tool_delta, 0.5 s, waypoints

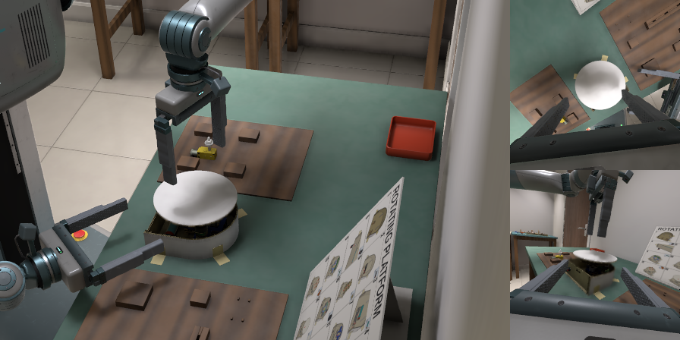R -233 1019 1110, 82 0 57, 57 0 -82, 128. L -128 932 1199, 0 100 0, -61 0 -79, 128. Base. Camera 1093, -1 63 78, 100 2 0

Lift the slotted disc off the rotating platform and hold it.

R490500583 L500500500500500500500 B500500500
